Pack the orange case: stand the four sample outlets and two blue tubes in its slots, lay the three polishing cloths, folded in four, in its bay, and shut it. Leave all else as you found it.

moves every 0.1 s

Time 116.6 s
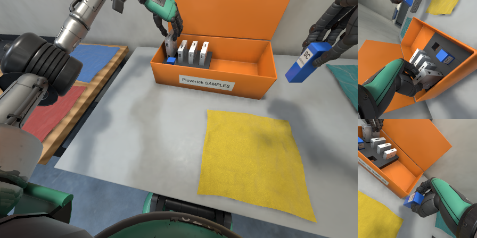C559 R567538308500600500512500599025t515528624i521568625m504569625r487564621l472566609e622516226 L489558381512594533405501532016t514467624i521437625m504436625r487437622l473439610e428536304 E512544

L501500499501497501500
hold
L500499500500499500500
L499501500
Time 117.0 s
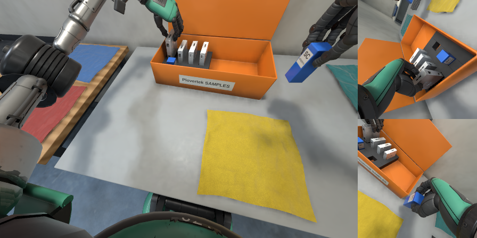C559 R567538308500600500512500599025t515528624i521568625m504569625r487564621l472566609e622516226 L489558381510594534404500529015t514467624i521437625m504436625r487437622l473439610e427536304 E512544

hold
L500502499
L500502500
L500503500
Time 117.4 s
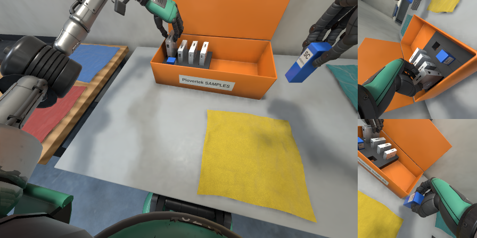C559 R567538308500600500512500599025t515528624i521568625m504569625r487564621l472566609e622516226 L489559381511594533404501529015t514467624i521437625m504436625r487437622l473439610e427537304 E512544

L500502500499500500500
L500502499
L500499500500500500500
L500499500
hold
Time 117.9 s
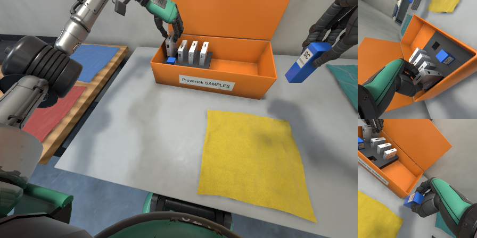C559 R567538308500600500512500599025t515528624i521568625m504569625r487564621l472566609e622516226 L489559381511594533404501529015t514467624i521437625m504436625r487437623l473439610e427537304 E512544

L500500499
hold
hold
L499499500
Rt502514497 L499498500499500500500
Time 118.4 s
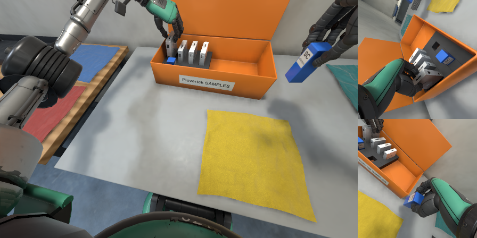C559 R567538308500600500512500599025t515528624i521568625m504569625r487564621l472566609e622516226 L489559381511594533404501529015t514467624i521437625m504436625r487437623l473439610e427537304 E512544

L499498501
L500498502500501500500
L500499502500501500500
L500499502
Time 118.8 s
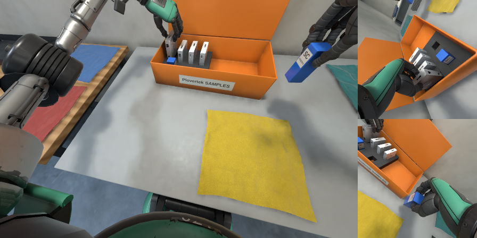C559 R567538308500600500512500599025t516528624i521568625m504569625r487564621l472566609e622516226 L489559381511594532404501530015t514467624i521437625m504436625r487437622l473439610e428536305 E512544

L500499501
hold
hold
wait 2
L500501500
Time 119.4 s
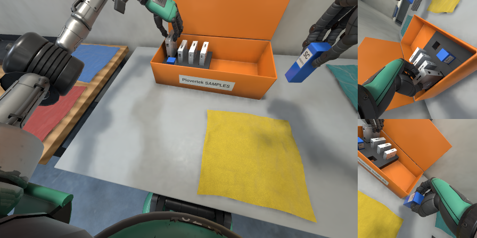C559 R567538308500600500512500599025t516528624i521568625m504569625r487564621l472566609e622516226 L489559382511594532405501530015t514467624i521437625m504436625r487437622l473439610e429536305 E512544

hold
L500502500t502485495r501504499
hold
L500502499
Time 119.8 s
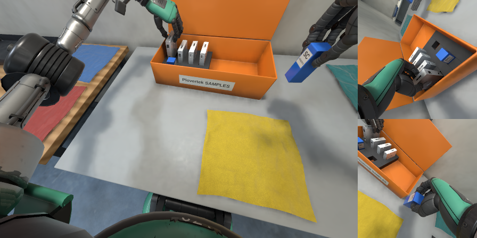C559 R567538308500600500512500599025t516528624i521568625m504569625r487564621l472566609e622516226 L489560382511594532405501530015t515467624i521437625m504437625r488438622l473439610e429536305 E512544

L500502499
L499502499
L500502500
L500503500
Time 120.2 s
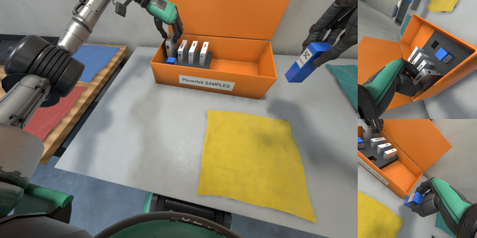C559 R567538308500600500512500599025t516528624i521568625m504569625r487564621l472566609e622516226 L489561382511594532405501530015t515467624i521437625m504437625r488438622l473439610e428537304 E512544

L500504500
L500505499
Rt500514496m500496499 L500505499
L500505500
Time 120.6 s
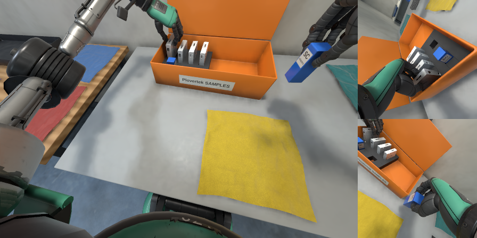C559 R567538308500600500512500599025t515528624i521568625m504569625r487564621l472566609e622516226 L489563382511594532405501530015t515467624i521437625m504437625r488438622l473439610e428538304 E512544

L500504500
L501505500
L500505499
L500505499
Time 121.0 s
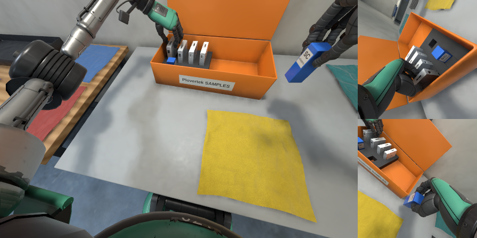C559 R567538308500600500512500599025t515528624i521568625m504569625r487564621l472566609e622516226 L489565382511594532405501530015t515467624i521437625m504437625r488438622l473439610e428539304 E512544

L500504499
L500504500
hold
hold
L500499500
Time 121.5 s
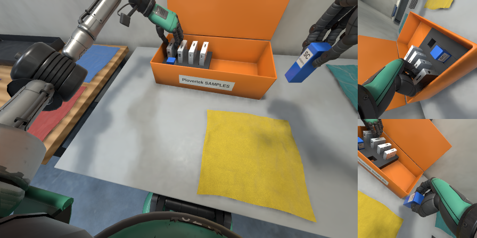C559 R567538308500600500512500599025t515528624i521568625m504569625r487564621l472566609e622516226 L489567382511594532404501530015t515467624i521437625m504436625r488438623l473439610e428540304 E512544

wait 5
Lt500490497i499506498r500503499
Lt500498500i500502500m500501500r500501500
L501498499t500501500i500499500m500499500r500499500l500499500
Lt500501500i500499500m500498500r500498500l500498500
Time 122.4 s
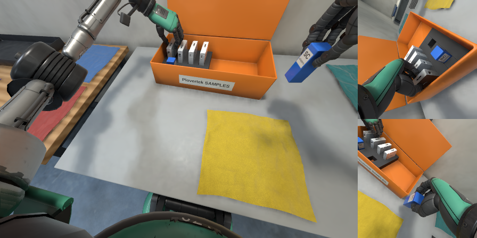C559 R567538308500600500512500599025t515528624i521568625m504569625r487564621l472566609e622516226 L489566381511594532404501530018t515469625i521436626m504436625r488437623l473439610e428540304 E512544

Lt500501500i500498500m500497500r500498500l500497500
Lt500502500i500497500m500497500r500497500l500497500
hold
L500499500i500499500
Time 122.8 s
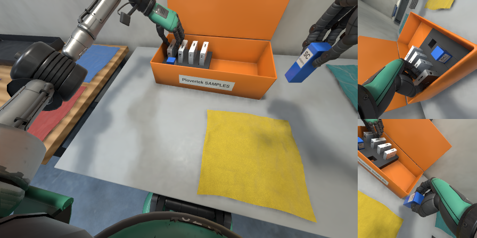C559 R567538308500600500512500599025t515528624i521568625m504569625r487564621l472566609e622516226 L489566381511594532404501530022t515470624i521433625m504433625r488434623l473435610e428539304 E512544

L500497500t500502500i500501500
L500493500t501502499
L500489500m500501500l500499500
L500485499t500501500r500498499l500495500
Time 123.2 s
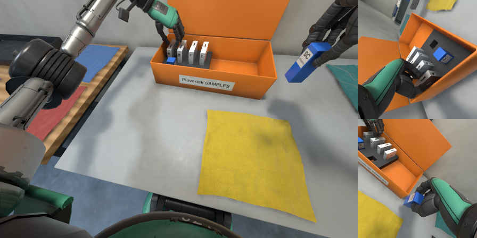C559 R567538308500600500512500599025t515528624i521568625m504569625r487564621l472566609e622516226 L489563381511594532404501530023t516472623i521434625m504433625r488433623l473434610e428538304 E512544

L500482499i500499500r500499499
L500480500t499501501l500497500
L500478500
L500478500
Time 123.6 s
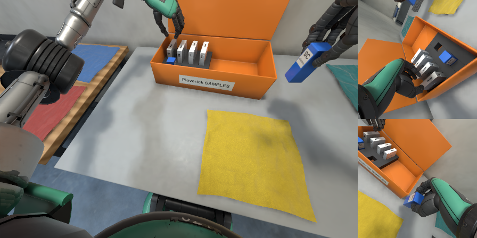C559 R567538308500600500512500599025t515528624i521568625m504569625r487564621l472566609e622516226 L489555381511594532405501530025t515473624i521433625m504434625r488432622l473430610e429535305 E512544

L500484500
hold
hold
hold
hold
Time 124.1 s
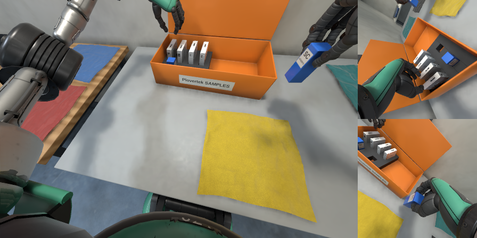C559 R567538308500600500512500599025t515528624i521568625m504569625r487564621l472566609e622516226 L489552381511594532405501530025t515473625i521433625m504434625r488432622l473430610e430533305 E512544

R496499502t502514496m500496499 L497497497500499500500
R491500506 L493494493499497500500t500502500i500499500m500498500r500499500l500499500
R484500511500501500500 L488490489499494500500
R478500515500502500500 L483487485499492500500i500498500m500498500r500498500l500498500
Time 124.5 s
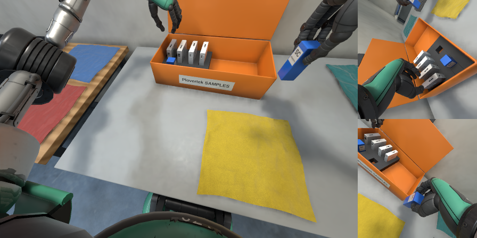C559 R564538311500600500513500599025t516528624i521568625m504569625r487564621l472566609e621515230 L487550379509594532403501526027t515474625i521432626m504432625r488432622l473430610e426534304 E512544

R472500519501502500500 L479483481499490501500t500503500i500497500m500497500r500497500l500497500
R468500521501502500500 L476481478498488501500t500502500i500498500m500498500r500498500
R466500523501503499500 L475480477498487500500t500503500i500497500m500497500r500497500l500497500e465498485
R466501524e477488536 L475482477498486500500
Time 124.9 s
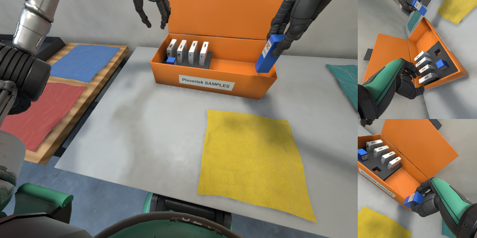C559 R550538320500600501517499599025t516528624i521568625m504569625r487564621l472566609e614512244 L476542370503595531400500507033t514477625i521429626m504429625r488428622l473426610e413535300 E512544

R466501524501502500500e475488533 L476487478498485500500t501503500i500498500m500498500r500498500l500498500
R466500523501502500500 L478493480499484500500m500498500
R466500523501503500500 L479496481499484499500t500502500i500498500r500499500l500498500
R466501523500503500500 L479497481499484499500m500498500r500498500
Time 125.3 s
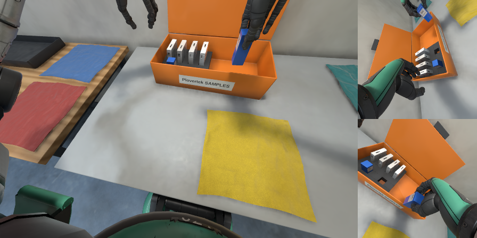C559 R536538330500600501520499598025t516528624i521568625m504569625r487564621l472566609e604508258 L467539362496595530401501485038t515480625i521427626m504427625r487427622l473424610e400534292 E512544

R466501524 L479498481499483499500t500501500
R466500523501502500500 L479498482499483500500t500501500i500499500l500499500
R466500523501503500500e466493522 L479498481498484500500t500501500
R466500523501503500500 L479497482498484499500t500502500i500499500m500499500r500499500l500498500
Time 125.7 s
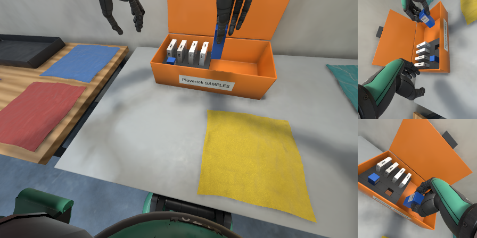C559 R522539340500600501523499597025t516528624i521568625m504569625r487564621l472566609e590506269 L458539354490596527407500463040t515481624i521426626m504425625r487425622l473423610e391534284 E512544

R466500523501502500500 L479497481499483499500i500499500
R467502523501502500500 L478498481499483500500i500498500m500499500r500498500
R471506521501502500500 L478497482499483500500i500499500
R477512516501502500500 L479497482499484500500t500501500i500499500m500499500l500499500
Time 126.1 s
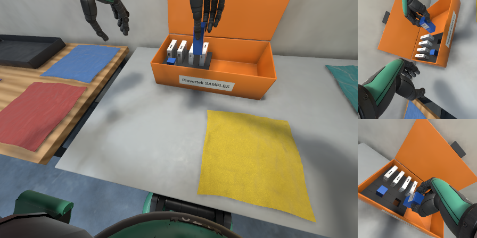C559 R510541349501600501526499597025t516528624i521568625m504569625r487564621l472566609e575506276 L449538347485596523419501441043t515482624i521424626m504424625r487423622l473422610e383532275 E512544

R486524509e487508507 L479497482499484499500
R495533503e500511503 L480496482499484499500t500501500i500499500m500499500r500499500
R500535500 L482497483499485500500t500501500
R501529500 L485497486499487500500
